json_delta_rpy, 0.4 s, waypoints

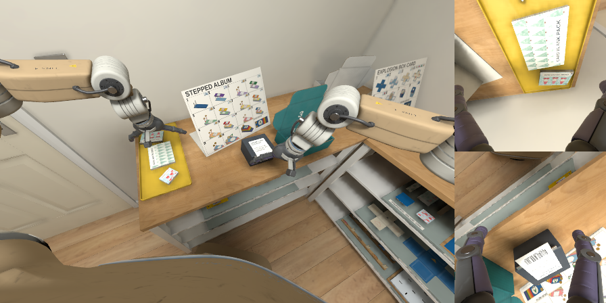R 445 -79 91, 10 24 -97, -2 97 24, 126, tips 0 -75 146, 0 74 147. L 474 382 130, 37 17 -91, -41 91 0, 126, tips 0 102 126, 0 -102 129. Base. Head 12 50. Camera 97 19 573, 63 13 -77, 21 -98 0

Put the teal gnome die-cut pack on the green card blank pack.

{"right": {"position": {"x": 0.3, "y": -0.6, "z": -0.1}, "thumb": {"thumb_x": 0.0, "thumb_y": -0.2, "thumb_z": -0.1}, "index": {"index_x": 0.0, "index_y": -0.1, "index_z": 0.1}}, "left": {"position": {"x": 0.3, "y": -0.6, "z": 0.2}, "rotation": {"roll": 0.1, "pitch": 0.0, "yaw": 0.0}, "thumb": {"thumb_x": 0.0, "thumb_y": 0.6, "thumb_z": -0.2}, "index": {"index_x": 0.0, "index_y": 0.7, "index_z": 0.8}}, "base": {"forward": -10.1, "left": 36.3, "turn_left": -1.8}}
